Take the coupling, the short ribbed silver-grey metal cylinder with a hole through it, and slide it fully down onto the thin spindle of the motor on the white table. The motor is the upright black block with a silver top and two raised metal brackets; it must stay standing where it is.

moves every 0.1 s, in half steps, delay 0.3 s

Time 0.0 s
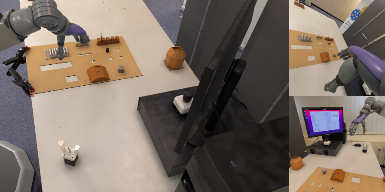C547 R449652449500600500541500591093t515490622i521603619m504605623r487605619l472601598e419614422

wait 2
Ri501500500r500493502l500498501
Ri502500500m501500500r500464501l501481507
Rm502500500r501441485l504457503
Ri502500500m502500500r503437465l509439482
Rr505459461l509450468
Rr503483470
Rr501497490l503492483
Rr500499493l502498494
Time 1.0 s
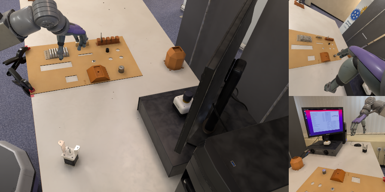C547 R449652449500600500542500591093t515490622i524603619m506605623r490541600l477549597e419614422

R500506500500502500500t500501500m500499500r500499497
R500514502498504502500l501499498
R500528502494510503500t500504500i500497501m500496500
R500544504492516503500t500505501i500498501m500497501r500500498
R500556504489520505500t500515502i499493502m500492501r500499496l501500497
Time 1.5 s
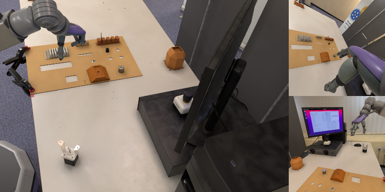C547 R449654449499600499543501590093t515491622i524603619m506604623r491532579l482532571e419615422

R501560506487524507500t500502500i500499500m500498500r500500499l500501500
R502560504485528509500t500501499i500497501m500496499
R502558504485528511500t500499498i500496501m500498499
R502560504487528511500t500504499i500494502m500494500
R502560504487528511500i500492502
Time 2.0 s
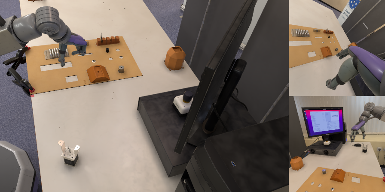C547 R450668450492599490560513579085t515499623i524599620m506599623r491531578l482532570e417625429

R502560504489526511500t500506500i500491501m500493500l501500501
R504556504491522509500i500496501
R502544504493516505500t500504500i500496500m500496499
R500532502496510504500t500503500i500496500m500495500
R500518500498506502500t500503500m500495500
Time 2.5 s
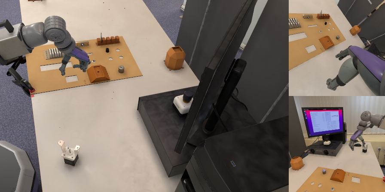C547 R450683451479596483574527562071t515504622i524588623m506591623r491531578l482533570e419637436

Rt500503500
Rt500503500
Ri500498500m500498500
Rt500508500i500495501m500495500r500499497l501499498
Rt500501500i500501500m501500500r500500499l500500501
